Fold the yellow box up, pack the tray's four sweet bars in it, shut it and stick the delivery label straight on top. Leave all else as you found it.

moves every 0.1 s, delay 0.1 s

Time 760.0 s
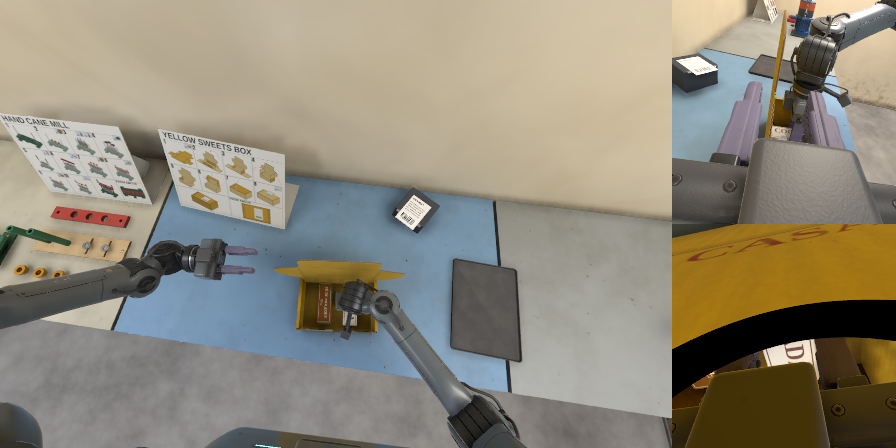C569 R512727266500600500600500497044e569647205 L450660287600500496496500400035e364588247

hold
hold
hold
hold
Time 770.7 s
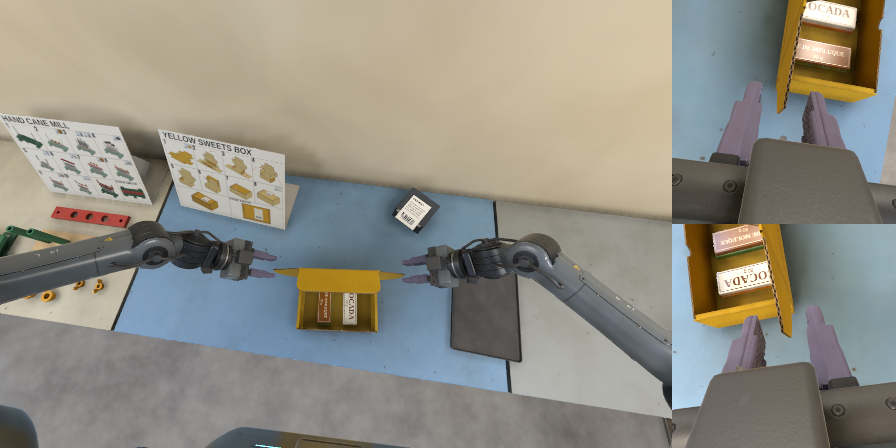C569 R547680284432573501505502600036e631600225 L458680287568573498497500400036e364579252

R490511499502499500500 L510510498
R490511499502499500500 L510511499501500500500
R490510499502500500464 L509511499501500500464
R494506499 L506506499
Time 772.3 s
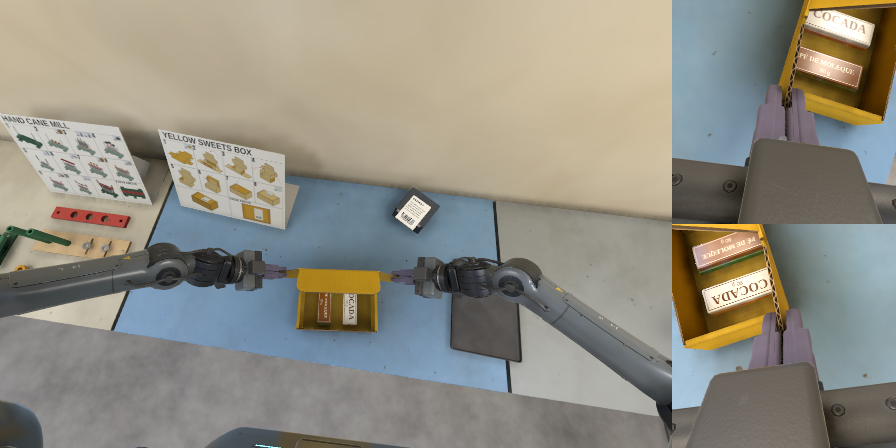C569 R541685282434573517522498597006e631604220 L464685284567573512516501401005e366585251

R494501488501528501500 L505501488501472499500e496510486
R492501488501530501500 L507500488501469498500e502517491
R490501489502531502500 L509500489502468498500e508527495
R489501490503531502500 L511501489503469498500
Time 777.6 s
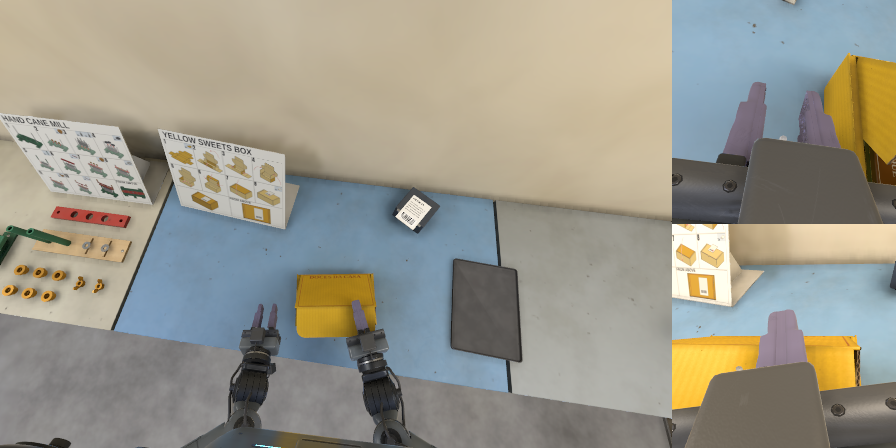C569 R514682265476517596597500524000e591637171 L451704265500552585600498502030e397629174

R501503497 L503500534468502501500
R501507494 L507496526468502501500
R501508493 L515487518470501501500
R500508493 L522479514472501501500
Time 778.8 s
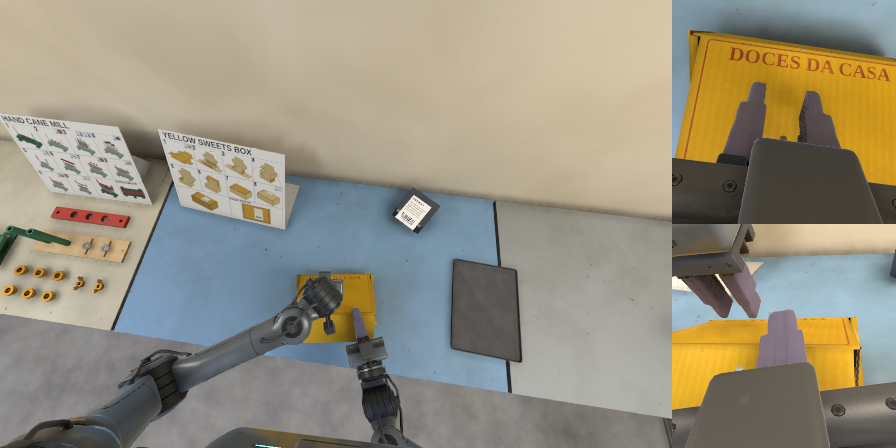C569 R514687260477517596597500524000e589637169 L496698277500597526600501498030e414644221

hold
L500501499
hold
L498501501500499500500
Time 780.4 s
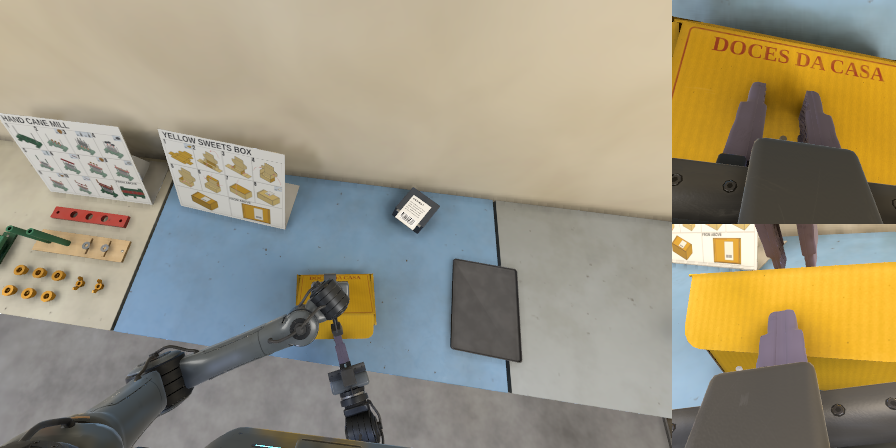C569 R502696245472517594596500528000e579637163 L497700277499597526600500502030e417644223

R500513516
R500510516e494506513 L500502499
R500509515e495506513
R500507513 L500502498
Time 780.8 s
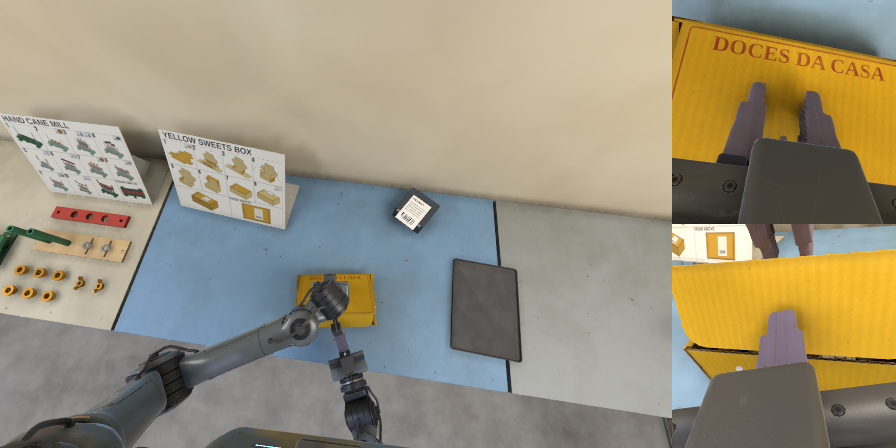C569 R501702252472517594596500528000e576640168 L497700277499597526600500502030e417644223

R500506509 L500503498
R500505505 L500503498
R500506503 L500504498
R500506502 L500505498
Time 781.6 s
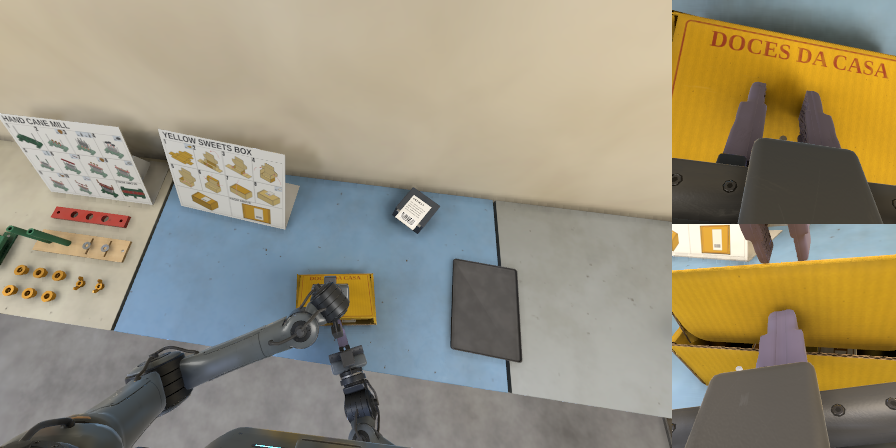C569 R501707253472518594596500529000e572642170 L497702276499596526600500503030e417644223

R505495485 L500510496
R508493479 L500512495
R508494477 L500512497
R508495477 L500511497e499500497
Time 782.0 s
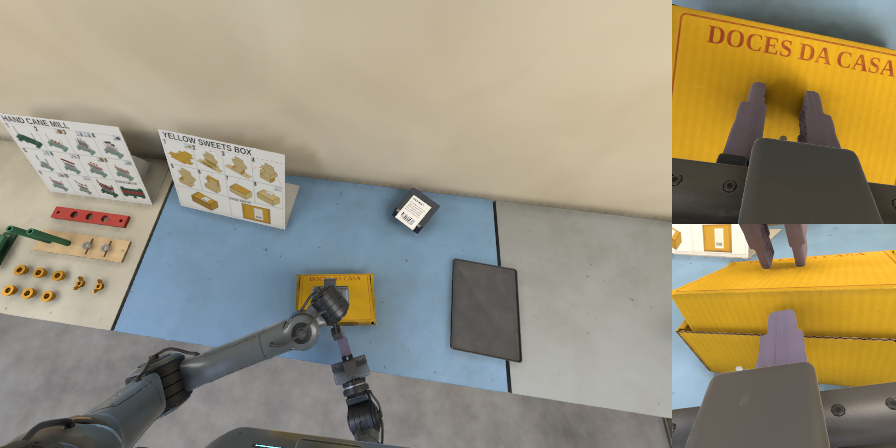C569 R504705247472518594596500528000e575640167 L497705275499597526600500502030e417644222

R508495477 L500510498e499500498
R506495482 L500509499e500500498
L500508499
R500499499 L500507500
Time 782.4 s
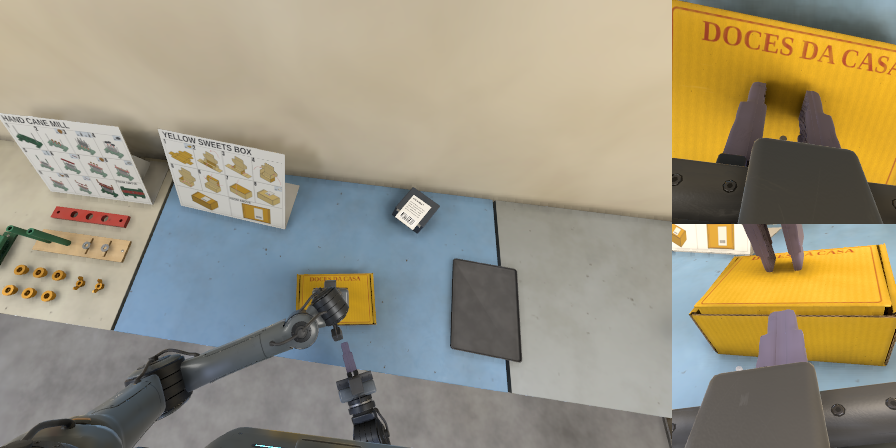C569 R507703238472518594596500529000e578637162 L497709274499597526600500502030e417644222

L500506500
L500504500
hold
L500503500
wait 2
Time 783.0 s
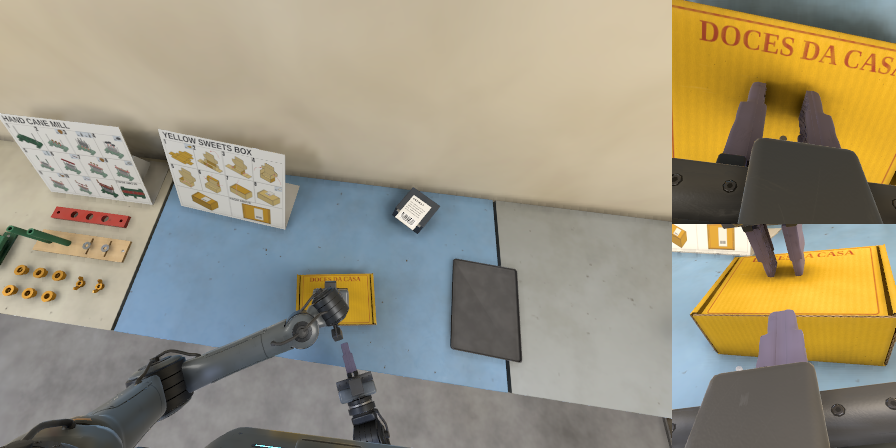C569 R507703238472517594596500528000e578637161 L497711274499597526600500502030e417645221

Re501503506
Re503506513
Re504508517
Re504508519
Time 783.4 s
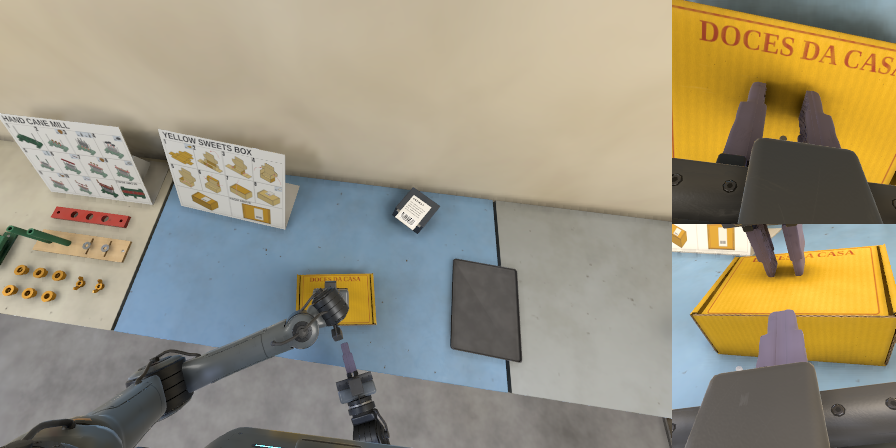C569 R507703238472517594596500528000e579638164 L497711274499597526600500502030e417645221

Re503508520
R501500500500500500530e502507520 L500502500500500500506
R517499502499502494500e514501515 L493493501
R544498504496504485500e533492507 L482479503
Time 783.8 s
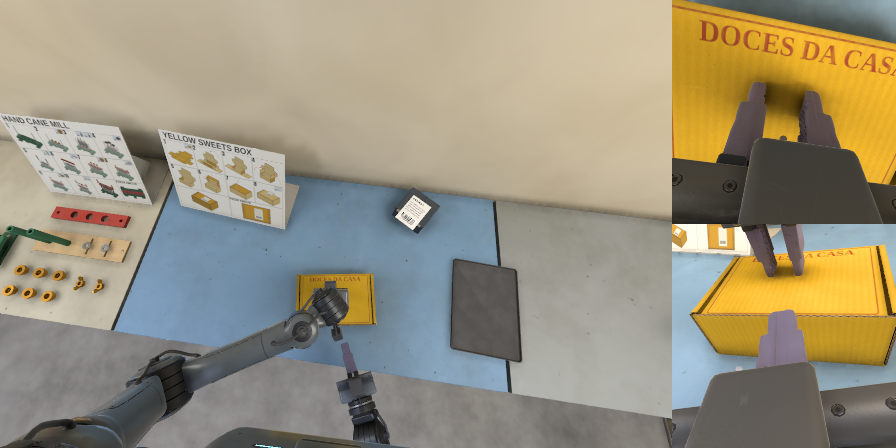C569 R508703238472518594596499528000e581641173 L497710274499597525600500502030e417645221

R561498506494505481500e544484503 L469477506
R564497507493506480500e542481502 L457489508
R560497514493506480500e536483505 L448498509
R556497525494506479500e530486510 L447499509
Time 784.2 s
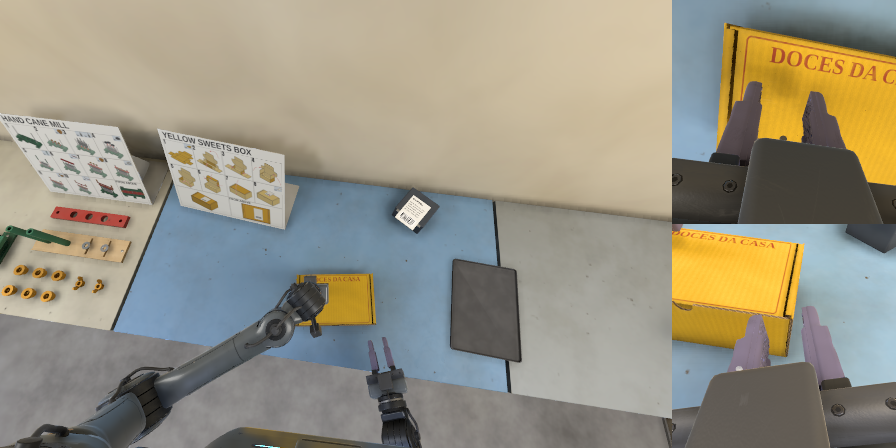C569 R533702242487533594594474522030e597635175 L481703277500597525600500502036e408643213

R545498536494506477500 L448499511
R528499540493507476500 L448499511
R513501545492507476500 L459500507
R505501552492507477500 L480500503
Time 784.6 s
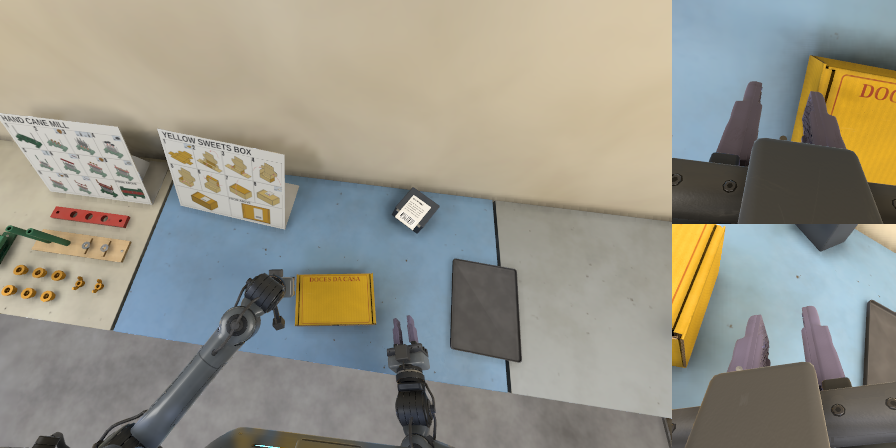C569 R550701257509543590581444518030e604632181 L458703280500597525600500502036e409641193

R501501558493507478500e465523530
R499501559493506478500e460522536
R499500560493506479500e456519539
R499500560493506479500e452515542
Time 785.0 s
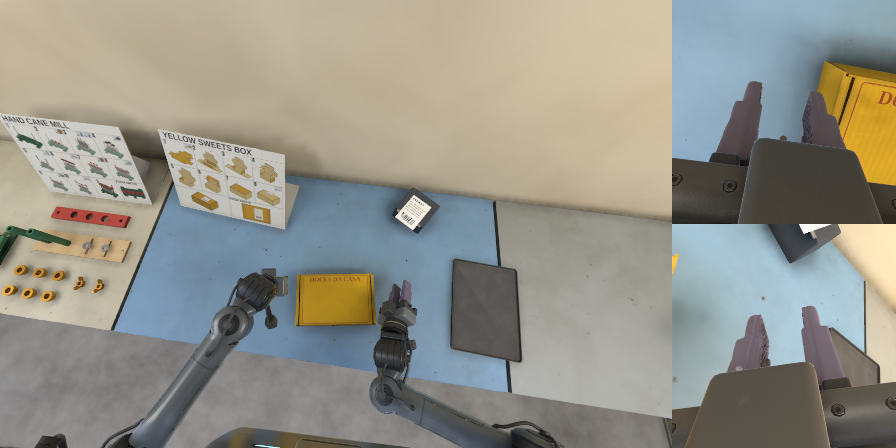C569 R551702283533545583560422518030e590642193 L456703281499597526600500502036e411641189

R499499560493506479500e449510546
R498499560493506479500e446503549
R500501555493505481500e447496548
R502504547494505484500e451491544
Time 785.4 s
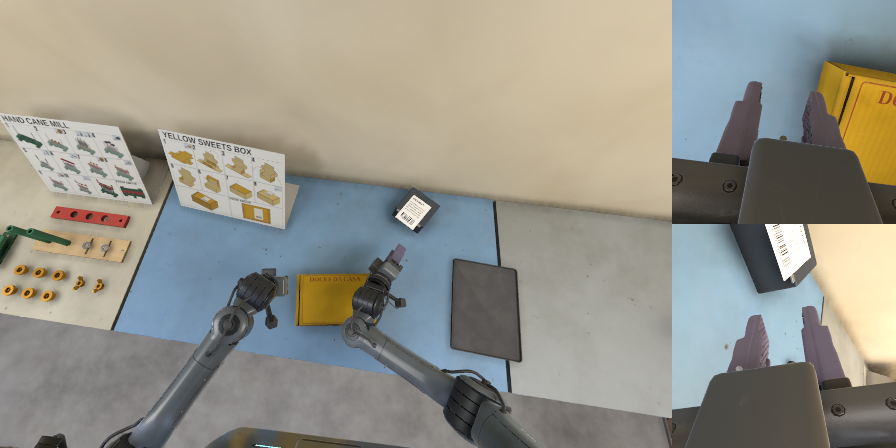C569 R550702310553538575534409522030e567646213 L456703281499597526600500502036e410641189

R507511537496503489500
R510518529498501495500
R513524524
R511522520
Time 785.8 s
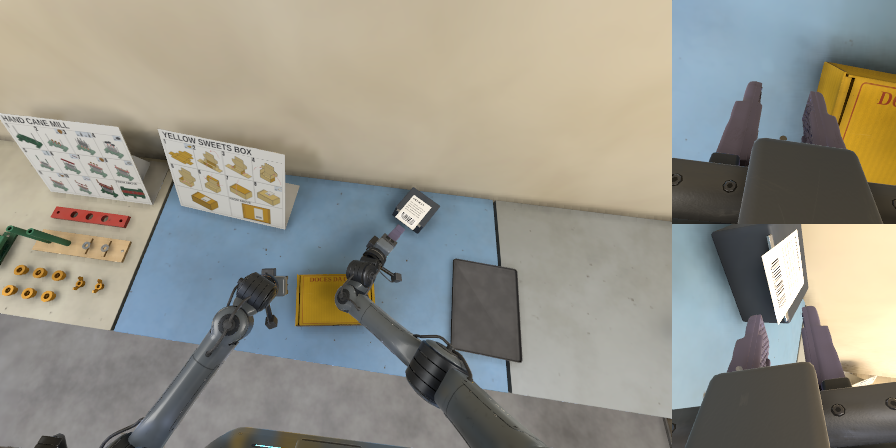C569 R553707325562534571522406526030e549641229 L456703281499597526600500502036e410641189

R506512510
hold
hold
hold
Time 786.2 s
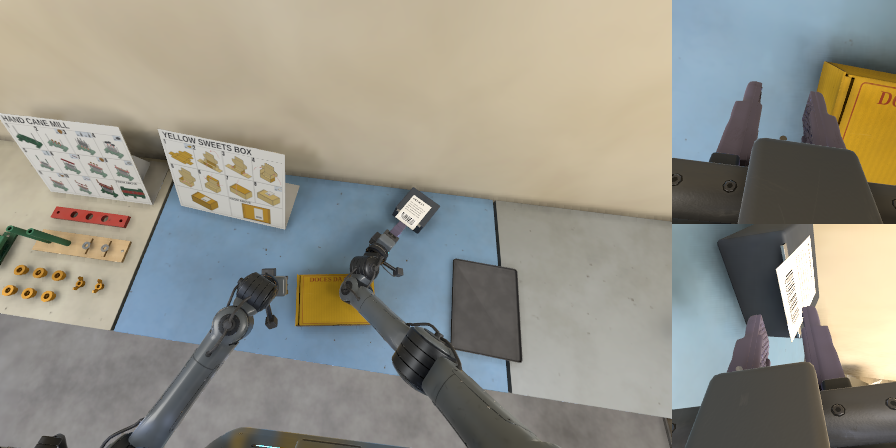C569 R555712329561534571522406526030e542638235 L456703281499597526600500502036e411641189

R505502506
R512504512
R514502515
R512500514
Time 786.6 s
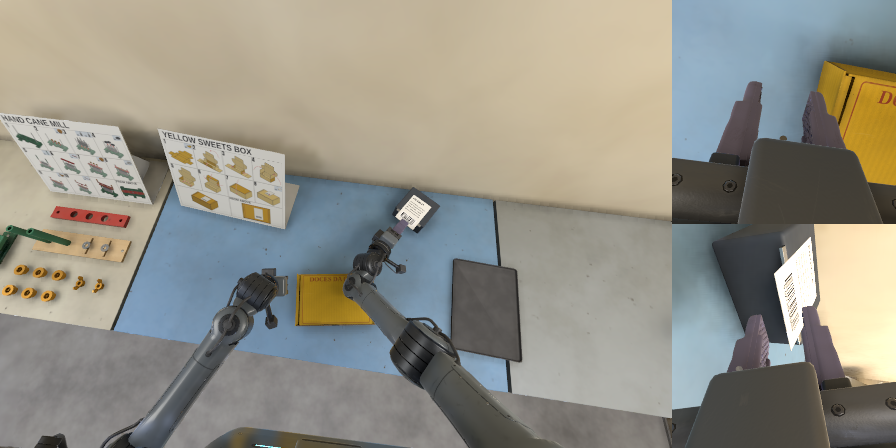C569 R559713333561534571522406526030e541636238 L456703281499597526600500502036e411641189

R507500508
hold
hold
R500500500500500500470
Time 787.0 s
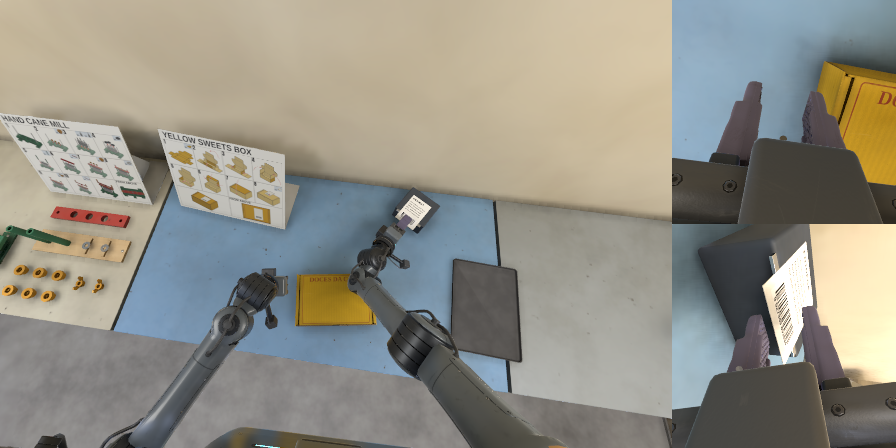C569 R561713336561534571522406526030e540634241 L456703281499597526600500502036e411641189

R501500500
hold
hold
hold
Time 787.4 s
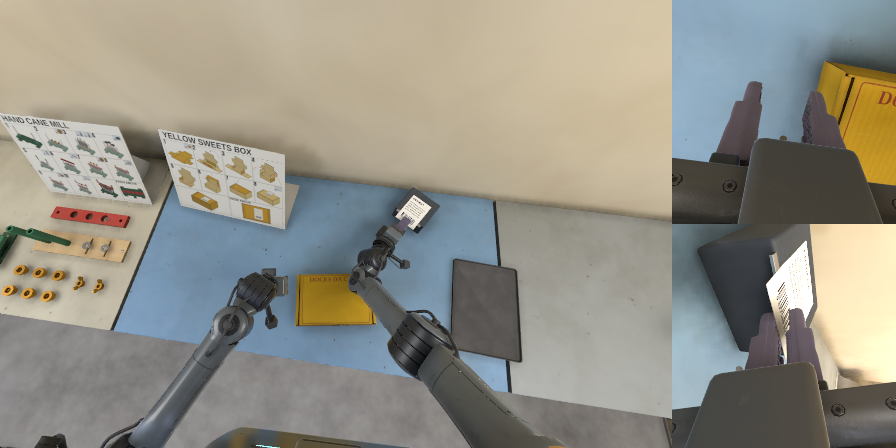C569 R561713336561534571522406526003e540634241 L456703281499597526600500502036e411641189

hold
hold
hold
hold
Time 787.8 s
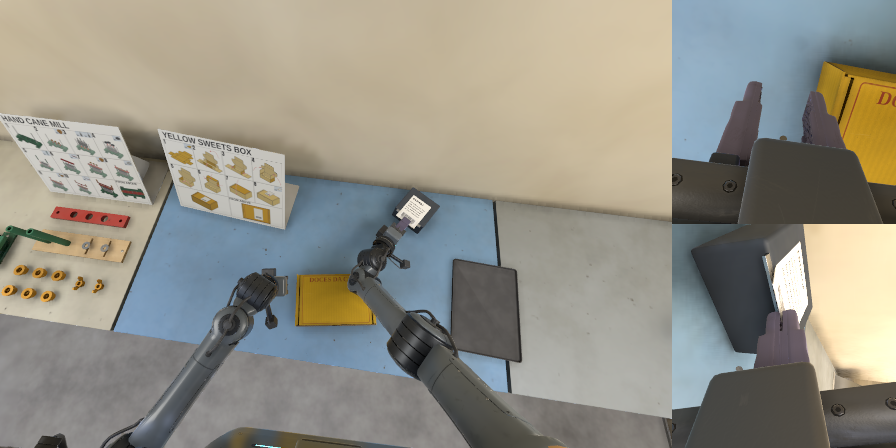C569 R561711336562532572521405525000e540634241 L456703281499597526600500502036e411641189

R494499495
R490491490
R483479481
R481470477e528515474
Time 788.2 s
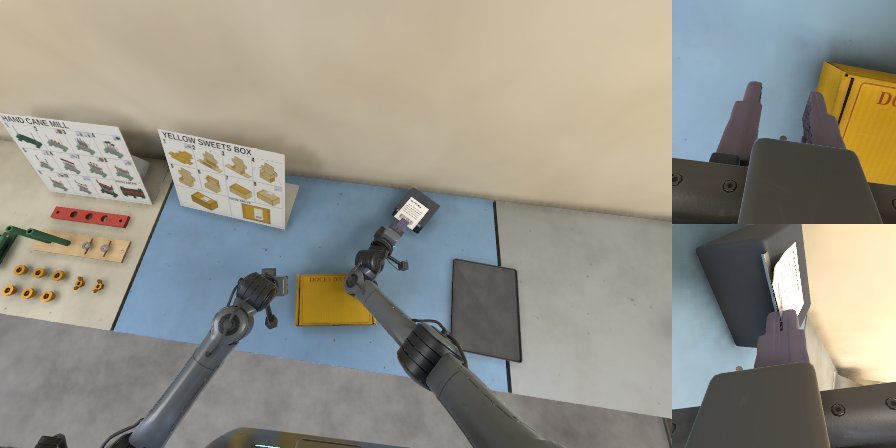C569 R558708333561534571522406526000e545637237 L456703281499597526600500502036e411641189

R477468472e517511476
R471469466e501511470
R468475462500495500500e497512458
R467484460500488500500e504512447
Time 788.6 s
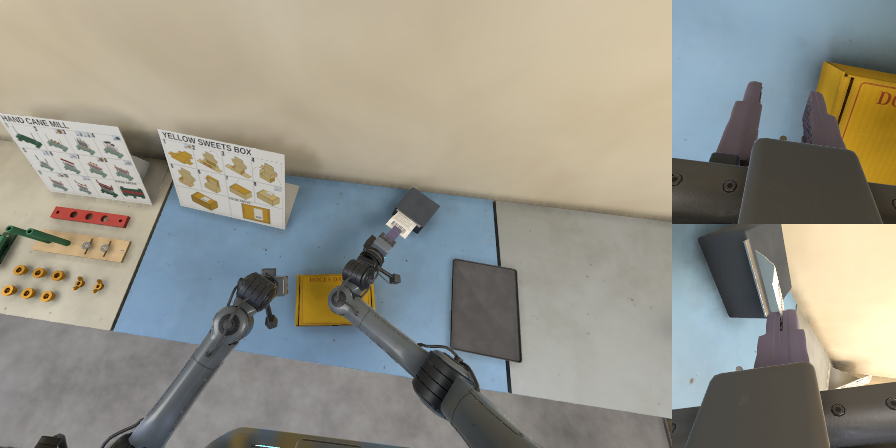C569 R547695319560535572523406527000e553644224 L456703281499597526600500502036e411641189

R468492458501484499500e507509440
R465497456501483499500e503505436
R462499454501482499500e504500438
R462499454501482500500e512497450
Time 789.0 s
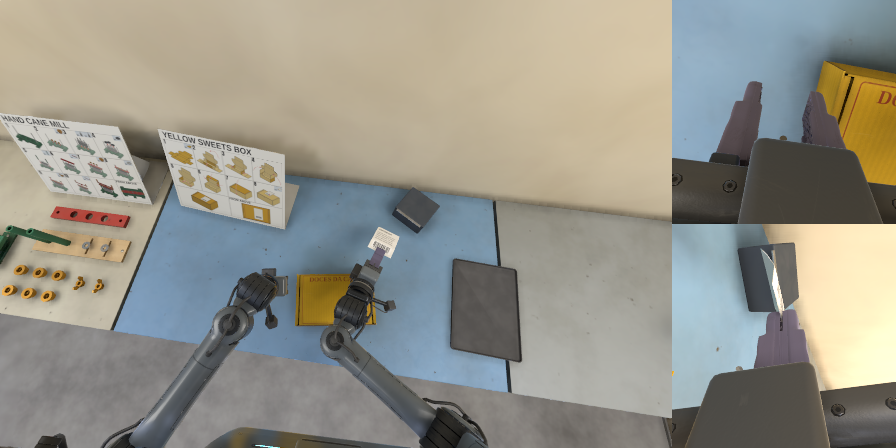C569 R532692301541535584515406531000e555647199 L456703281499597526600500502036e411641189

R462500453501482500500
R462500454501482500500
R462501453501482500500
R463501453500482500500
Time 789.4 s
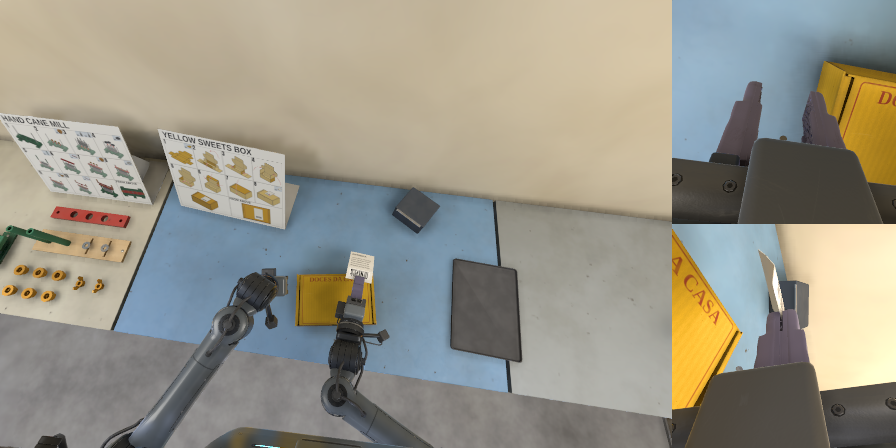C569 R516691280517534592506406534000e562646180 L456703281499597526600500502036e411641189

R469500461500485500500
R478500472500489500500
R487500485500494500500
R495500494
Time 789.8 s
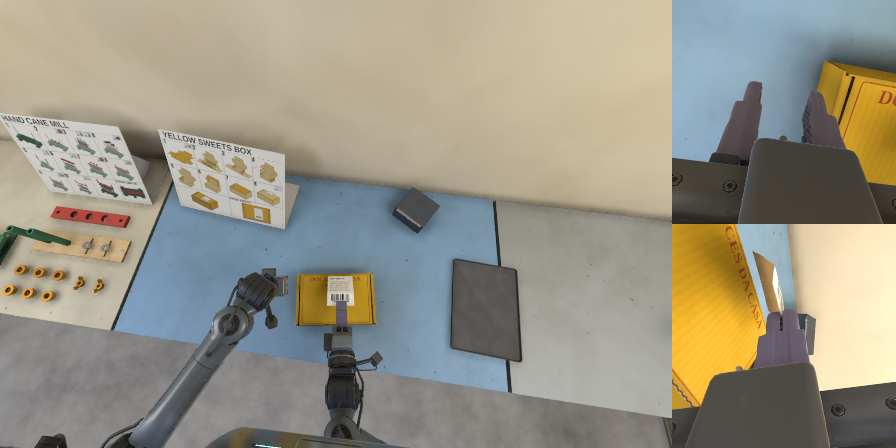C569 R504692264498534594499406534000e568643173 L456703281499597526600500502036e411641189

hold
hold
hold
hold
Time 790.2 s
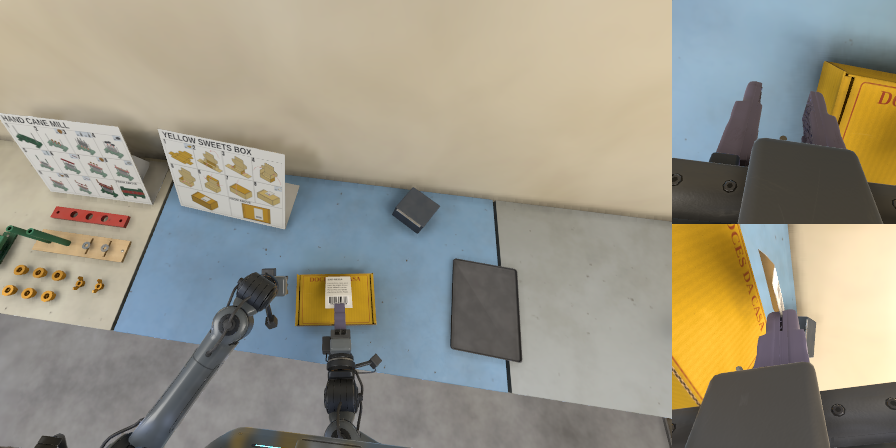C569 R503691264498534594499406534000e568643172 L456703281499597526600500502036e411641189

R501506499
R502511498
R502511498
R501511499
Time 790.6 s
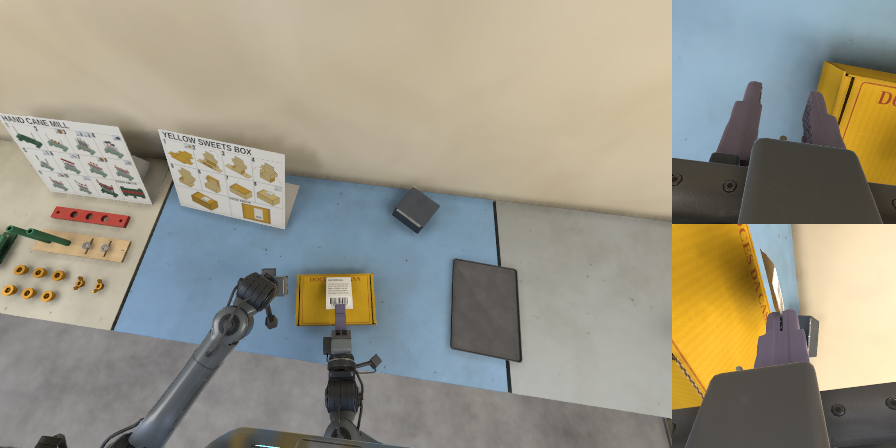C569 R504695263498534594499406534000e568643172 L456703281499597526600500502036e411641189

R500511498
R500512496500499500500 L503500500
R500514493 L521500498497500500500
R500516493 L540499498493500500500
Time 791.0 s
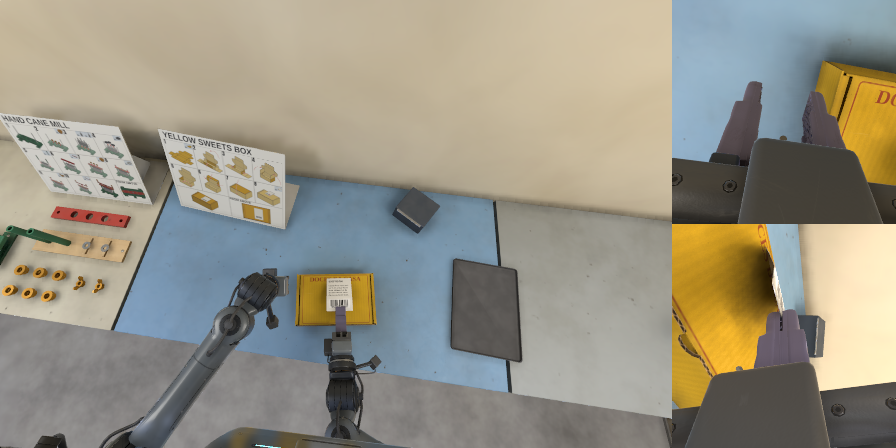C569 R504700262497534594499406534000e567643172 L458703281499597525600500502036e410641190

R500516494 L549499498492500500500
R500514495e494501503 L549499498492499499500
R500511496e496501503 L548499497492500499500
R501506498e497501502 L549499497492500500500
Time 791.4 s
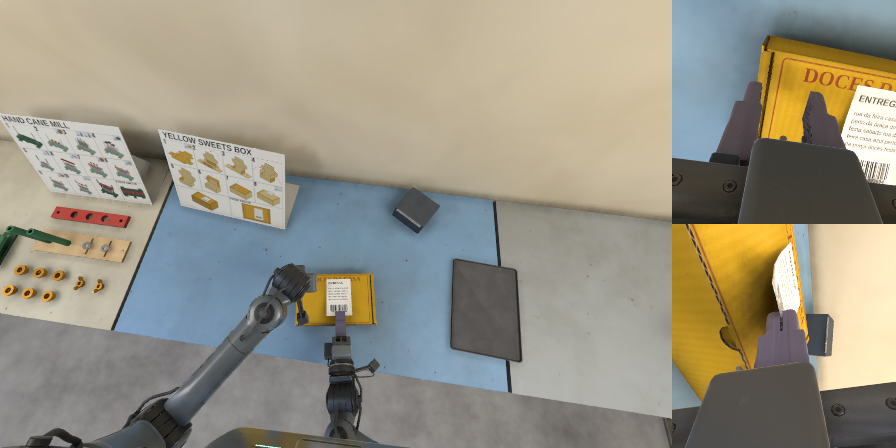C569 R504706259497534594499406534000e564643172 L478703280500599513600500503036e419645202

R501503499 L549499497492500500500
L547501497493500499500
L535513497494500499500
L521524499496500500500
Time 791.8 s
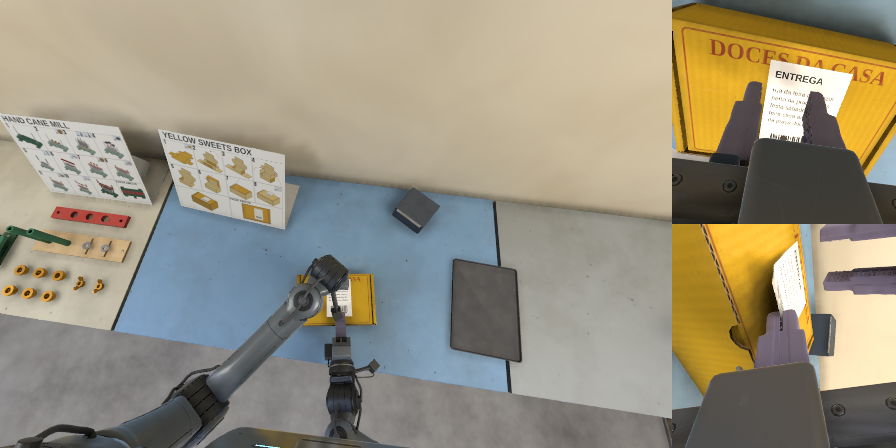C569 R504708259497534594499406534000e564643173 L497703279500600503600500503036e434648212

L510522499
R500499500 L503512500
R500498501 L499506500
R500497501500501500514 L499504500
